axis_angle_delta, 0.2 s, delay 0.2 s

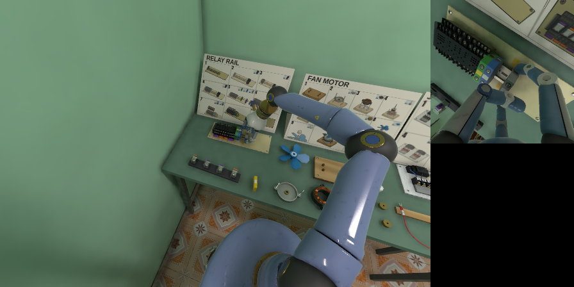R 580 232 33, -3 34 -94, 0 -94 -34, 52, tips 0 28 103, 34 15 149, -33 16 149. Base. Head 20 53. Camera 10 177 687, 57 21 -80, 35 -94 0

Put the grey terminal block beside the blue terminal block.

position: 0.0 2.1 0.0; rotation: 0.30 -0.64 -0.71 0.7; gripper: 3.7; thumb: 0.0 0.0 0.0; index: -1.3 -0.2 -0.2; middle: 1.4 -0.2 -0.2
base: 0.0 0.0 0.0
